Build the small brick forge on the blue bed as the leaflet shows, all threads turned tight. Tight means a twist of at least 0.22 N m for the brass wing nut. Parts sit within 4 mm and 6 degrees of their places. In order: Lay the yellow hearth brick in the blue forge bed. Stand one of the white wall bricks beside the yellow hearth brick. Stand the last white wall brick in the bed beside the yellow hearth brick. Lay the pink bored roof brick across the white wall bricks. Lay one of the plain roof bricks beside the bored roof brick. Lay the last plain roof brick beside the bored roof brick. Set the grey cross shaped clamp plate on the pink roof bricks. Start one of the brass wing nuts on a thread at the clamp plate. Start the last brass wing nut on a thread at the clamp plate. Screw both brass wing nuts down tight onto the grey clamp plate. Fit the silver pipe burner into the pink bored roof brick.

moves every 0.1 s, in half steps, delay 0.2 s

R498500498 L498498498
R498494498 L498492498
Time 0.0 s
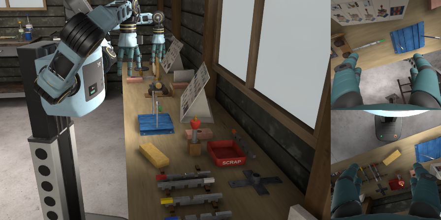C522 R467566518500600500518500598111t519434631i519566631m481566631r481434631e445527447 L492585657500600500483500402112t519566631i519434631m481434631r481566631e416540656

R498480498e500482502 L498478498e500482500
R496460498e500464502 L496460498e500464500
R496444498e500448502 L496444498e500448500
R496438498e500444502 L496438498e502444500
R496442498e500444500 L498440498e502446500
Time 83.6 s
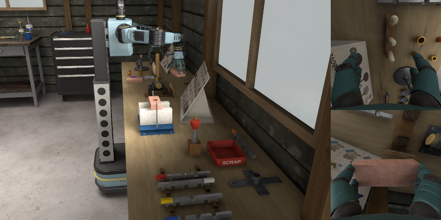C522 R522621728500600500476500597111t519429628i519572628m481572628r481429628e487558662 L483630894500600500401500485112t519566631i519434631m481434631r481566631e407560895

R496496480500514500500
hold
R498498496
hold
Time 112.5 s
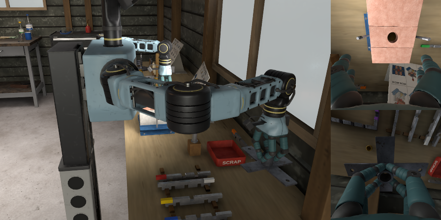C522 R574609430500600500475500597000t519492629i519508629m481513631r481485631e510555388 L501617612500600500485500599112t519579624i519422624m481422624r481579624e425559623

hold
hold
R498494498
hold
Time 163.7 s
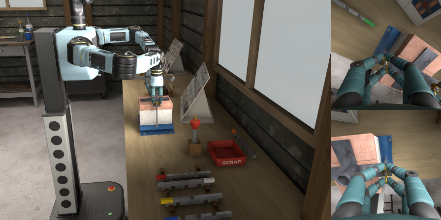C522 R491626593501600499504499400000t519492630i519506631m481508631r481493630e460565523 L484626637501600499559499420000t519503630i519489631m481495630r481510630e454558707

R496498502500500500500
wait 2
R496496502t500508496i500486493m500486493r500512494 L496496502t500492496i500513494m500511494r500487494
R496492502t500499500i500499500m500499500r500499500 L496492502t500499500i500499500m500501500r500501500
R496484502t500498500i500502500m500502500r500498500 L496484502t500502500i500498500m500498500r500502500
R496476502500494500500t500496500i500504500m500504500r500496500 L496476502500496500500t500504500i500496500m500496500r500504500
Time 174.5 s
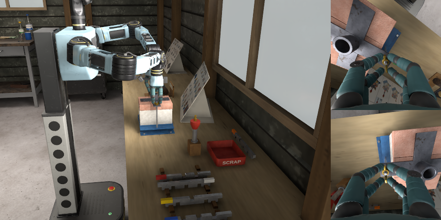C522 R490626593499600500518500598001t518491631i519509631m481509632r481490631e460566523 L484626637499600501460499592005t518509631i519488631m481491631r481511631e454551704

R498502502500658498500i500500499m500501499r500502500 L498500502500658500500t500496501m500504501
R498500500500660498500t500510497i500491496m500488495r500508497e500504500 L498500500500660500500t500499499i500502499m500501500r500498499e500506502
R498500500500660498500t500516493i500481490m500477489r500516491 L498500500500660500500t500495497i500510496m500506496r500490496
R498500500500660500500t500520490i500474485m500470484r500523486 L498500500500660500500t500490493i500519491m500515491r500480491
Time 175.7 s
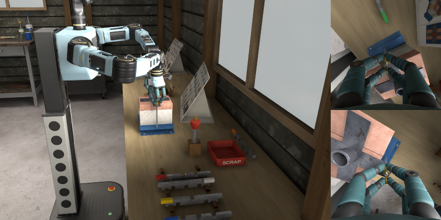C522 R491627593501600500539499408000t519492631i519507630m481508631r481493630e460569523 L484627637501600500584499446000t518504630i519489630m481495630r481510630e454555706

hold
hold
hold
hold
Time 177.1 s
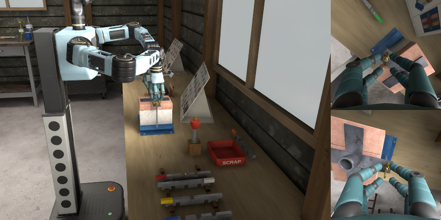C522 R490622594500600500554500416015t519484631i519516631m481516631r481485631e460567523 L484622637501600500592499461017t518516631i519483631m481485631r481517631e454552706

R496498500500346500500 L496498500500344500500
R498498500500344500500 L496498500500344500500
R498500500500344500500 L498500500500344500500e502492492
R500500502500344500500 L498500502500344500500
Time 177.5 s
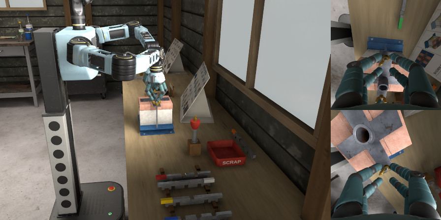C522 R490622593500600500599500486015t519484631i519516631m481516631r481485631e460566523 L484622637501600501590499544016t518516631i519484631m481485631r481516631e454551706

R498500502500344502500 L498498502500344500500e500488494
R498498502500344502500e504494504 L498498500500344500500
R498498500500344500500 L498498500500344500500
R498498500500348500500 L498500502500346500500e500490494
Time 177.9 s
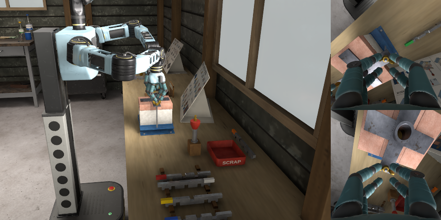C522 R490622594500600500566500575015t519484631i519516631m481516631r481485631e460566523 L484622637500600501513499599016t518516631i519484631m481485631r481516631e454549705

R498506500500360500500 L498508502500360500500
R498514502500380500500t500504500i500496500m500495500r500504500 L498514502500380500500t500495500i500504500m500505500r500496500
R498524502500418500500 L498522500500420500500
R496526502500460500500t500504500i500496500m500495500 L498526502500460500500t500495500m500505500r500496500
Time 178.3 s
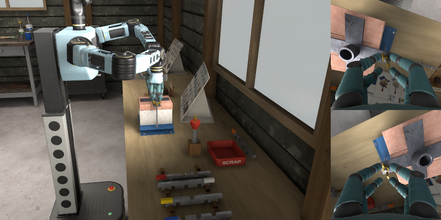C522 R490623594499600500497500600012t519486631i519515631m481514631r481486631e460566523 L484623637499600501441498581012t518514631i519485631m481487631r481515631e454548704

R496520500500506500500t500504500i500496500m500495500r500504500 L498520502500506498500t500495500i500504500m500505500r500496500
R496510500500540500500t500504500i500496500m500495500r500504500e502500502 L496512502498538498500t500495500i500499500m500505500r500496500e502506500
R498502500500560500500t500504500i500496500m500495500 L496504500498560500500t500495500m500505500r500501500e500502502
R498500502498568500500t500499500i500496500m500499500r500504500 L496500500500568500500t500498499i500503499m500503499r500497499
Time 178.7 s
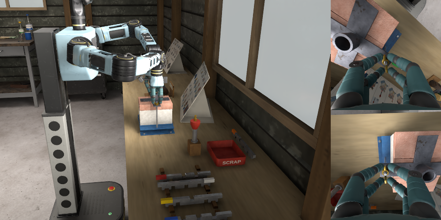C522 R490626593499600500494500600005t519489631i519511631m481510631r481490631e460567523 L484626637499600501438499579005t518508631i519488631m481491631r481512631e454550704

R498500502498570500500i500496500r500499500 L498500500500570500500t500495497i500512496m500510495r500489495
R498500502500570498500t500504499i500497499m500494498r500504499 L498500500500570500500t500489493i500522490m500518489r500479489
R498500500500570498500t500512495i500487493m500483492r500512494 L498498502500570500500t500485491i500527485m500524484r500473485
R498500500500568498500t500518492i500479488m500474486r500522488 L498498502500570500500t500486492i500524487m500523486r500475486
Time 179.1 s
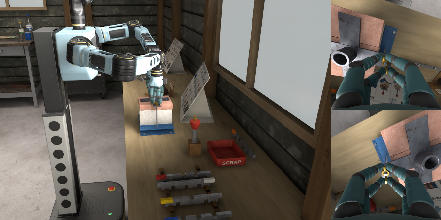C522 R490627594499600500532500595002t519489631i519507631m481510632r481491631e460567524 L484627637499600501472499596000t518505630i519489630m481495630r481511630e455550704

R498500500500568500500t500518490i500476484m500473483r500525484 L498498502500570500500m500522486e500500500
R496498500500570500500t500517491i500476485r500525485 L498496502500570500500
R496498500500570500500 L498496502500570500500
R496498500500570500500m500474484r500524486 L498496500500568500500
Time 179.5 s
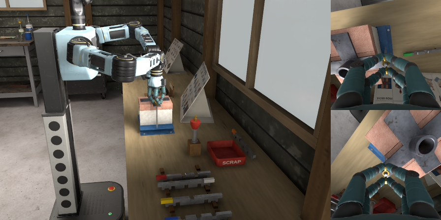C522 R490627594500600500569500572000t519492630i519506630m481507631r481493630e460568523 L484627637500600501516499599000t518505629i519490630m481495630r481510630e454551704

R496498500500570500500e502496502 L496496500500568498500
R496498500500570500500 L496496500500570498500
R496498500500570500500 L496496500500570500500
R496498500500570500500 L498496500500570500500e500500500
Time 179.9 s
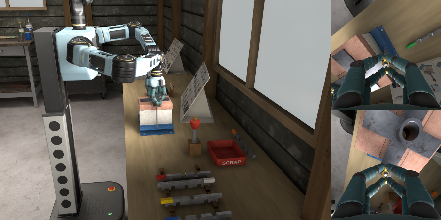C522 R490627594500600500589500545000t519492630i519506630m481507631r481493630e460568523 L484627637501600501548499588000t518505629i519490630m481495630r481510630e454552704

R496498500500570500500 L498496500500570500500
R496498500500570500500 L496496500500570500500
R496498500500570498500 L496496500500570500500
R496498500500570498500 L496496500500570500500
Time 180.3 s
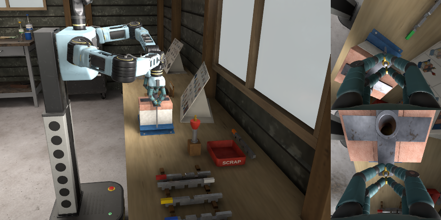C522 R490627594500600500600500503000t519492630i519506630m481508631r481493630e460568523 L484627637501600501581499558000t518505629i519490630m481495630r481510630e454552705

R496498500500570500500 L496496500500570498500e500500500
R496498500500570500500 L496496500500570498500
R496498500500570500500 L496496500500570498500
R496498500500568500500m500472483r500522487 L496496500500568500500
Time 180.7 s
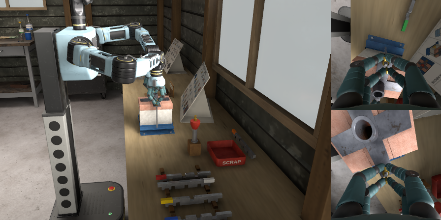C522 R490627594500600500594500465000t519492630i519506630m481509631r481494630e460569523 L484627637501600500597499523000t518504629i519490630m481495630r481510630e454553705

R496498500500556500500 L496496500500556500500
R496498500500544500500 L496496500500542500500
R494498500500532500500i500478487r500520488 L496496500500532500500i500525486r500475486
R496498500500488500500 L496498500500490500500
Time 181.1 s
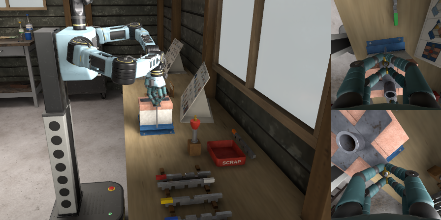C522 R491627594500600500580500440000t518490631i519505630m481510632r481495630e460570523 L484627637501600500600499496000t518504629i519489630m481496630r481510630e454553706

hold
R496498500500480500500
hold
Ri500477486m500472483r500522487 Li500522487
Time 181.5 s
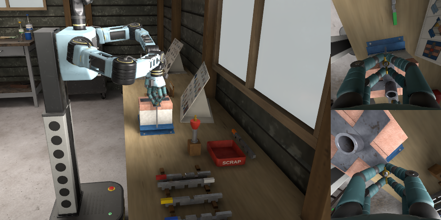C522 R491627594500600500583500444000t519491630i519506630m481508631r481494630e459570523 L484627637501600500600499499000t518505629i519491630m481495630r481509630e454554706

L496498500500508500500
L496496500500528500500
L496494500500546500500
L498494500500556500500e500494498
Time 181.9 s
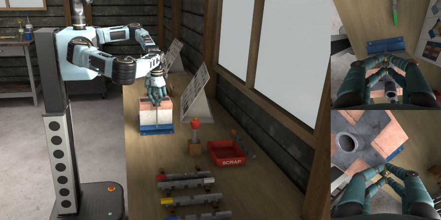C522 R491627594500600500583500444000t519491630i519506630m481508631r481494630e459570523 L484627637501600500600499492000t518505629i519490630m481495630r481510630e454554706

L498494500500562498500t500488493i500525486m500521487
L496494500500562498500
L496494500500556498500
L496494500500544500500
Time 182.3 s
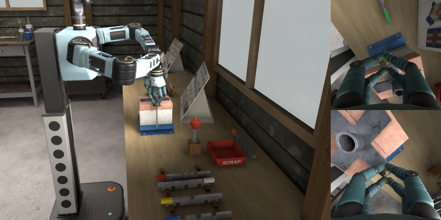C522 R491627594500600500583500444000t519491630i519506630m481508631r481494630e459570523 L484627637501600500592499461000t519504629i519489630m481496630r481511631e454554706

R496498500 L496498500500500500500
hold
hold
hold
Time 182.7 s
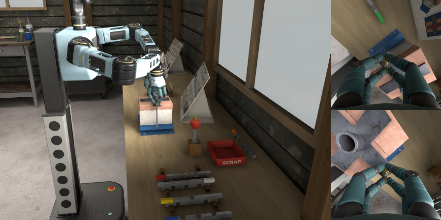C522 R491627594500600500583500444000t519491630i519506630m481508631r481494630e459570523 L484627637501600500590499456000t519505629i519490630m481496630r481510631e454554706

hold
R496498500500502500500
R496496500500508500500 L498496500500508500500
R496496500500516500500 L498494500500516500500
R496496500500522500500 L498494500500522500500
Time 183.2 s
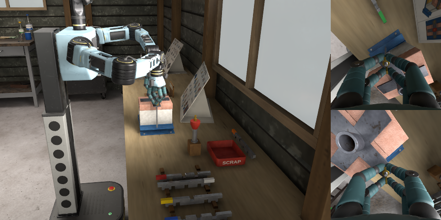C522 R491627594500600500582500443000t519491630i519506630m481508631r481494630e459570523 L484627637501600500590499457000t519505629i519490630m481496630r481510630e454554706

R496496500500526500500 L498494500500524498500t500488494r500474485
L496494500500518498500
Ri500480487m500470482r500520488 L496494500500512498500
Li500526485m500520488
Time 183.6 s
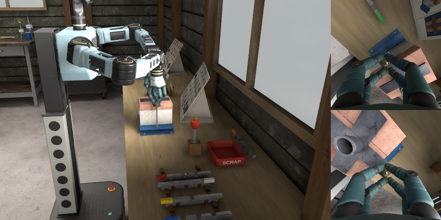C522 R491627594500600500576500436000t518490631i519504630m481510632r481495630e459570523 L484627637501600499586499449000t519504629i519489631m481496630r481511631e454555706

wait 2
R496494500t500510496i500490495m500483492r500510495 Lt500494498i500514494m500510495r500486494
Rt500499500i500500501m500501500r500501500 L496492500t500500499i500501500m500500499r500499500
R496492500t500498500i500502500m500502500r500498500 Lt500502500i500498500m500498500r500502500
Rt500496500i500504500m500504500r500496500 L496492500t500504500i500496500m500496500r500504500
